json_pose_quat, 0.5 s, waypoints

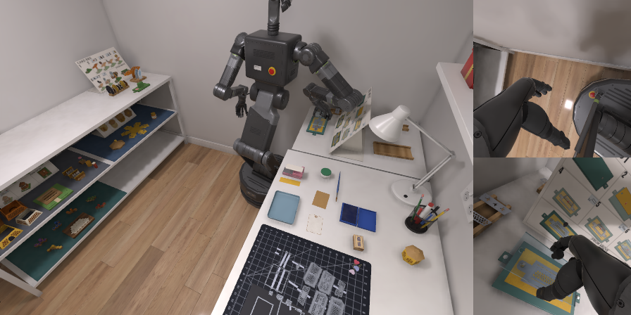R 177 -295 821, 3 4 -100, 24 -97 -4, 81, tips 16 0 124, 23 95 125, 7 95 125, -10 41 61, -21 40 55. L 68 298 688, -29 -45 -85, -34 -78 53, 96, tips 15 12 123, 21 -106 124, 4 -106 125, -13 -107 122, -28 -104 102. Base. Camera -1214 -748 1710, 55 50 -67, 63 -77 -6
{"right": {"position": [0.177, -0.295, 0.821], "rotation": [0.020, -0.993, -0.119, -0.019], "gripper": 0.081, "thumb": [0.016, 0.000, 0.124], "index": [0.023, 0.095, 0.125], "middle": [0.007, 0.095, 0.125], "ring": [-0.010, 0.041, 0.061], "little": [-0.021, 0.040, 0.055]}, "left": {"position": [0.068, 0.298, 0.688], "rotation": [0.260, 0.938, -0.209, -0.098], "gripper": 0.096, "thumb": [0.015, 0.012, 0.123], "index": [0.021, -0.106, 0.124], "middle": [0.004, -0.106, 0.125], "ring": [-0.013, -0.107, 0.122], "little": [-0.028, -0.104, 0.102]}, "base": [0.000, 0.000, 0.000]}

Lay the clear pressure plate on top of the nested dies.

{"right": {"position": [0.153, -0.290, 0.804], "rotation": [0.002, -0.993, -0.119, -0.005], "gripper": 0.066, "thumb": [0.016, 0.005, 0.125], "middle": [0.006, 0.092, 0.125], "ring": [-0.010, 0.040, 0.062], "little": [-0.021, 0.040, 0.056]}, "base": [0.001, 0.000, 0.000]}
